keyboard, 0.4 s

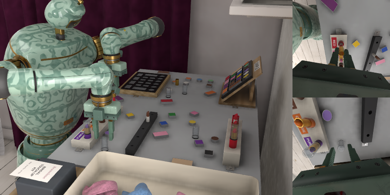R -142 533 933, 0 100 0, 98 0 -22, 41. L -134 480 1213, 1 100 0, 87 -1 -50, 17. Base. Camera 590, 0 39 92, 100 0 0

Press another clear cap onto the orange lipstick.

R> f15 L> f21 x6
